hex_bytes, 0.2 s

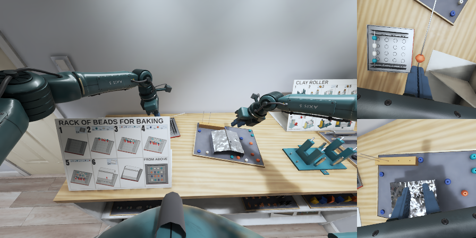R 293 446 473, -23 90 36, 97 22 7, 25. L -94 401 465, 21 98 3, 11 0 -99, 1. Base. Camera 572, 0 65 76, 100 0 0

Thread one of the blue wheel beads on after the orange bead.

79D9E48ED67283571CC5B800800800800800800FFF800800800
